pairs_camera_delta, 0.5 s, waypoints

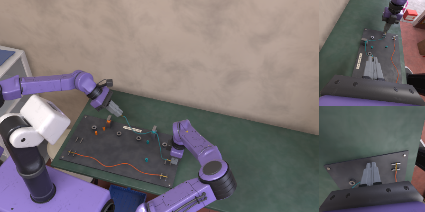R 65 235 1379, -12 67 73, -26 69 -67, 2. L -176 29 1376, 66 63 41, -26 70 -66, 2. Base. Camera 1196, 4 -68 -73

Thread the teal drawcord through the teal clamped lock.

R: position x=-2 y=+9 z=+10 rotation rx=+0.3 ry=+0.1 rz=+0.0 grip=-2 | L: position x=-1 y=+0 z=+0 grip=-2 | base forward=+0 left=+0 turn_left=+0.0
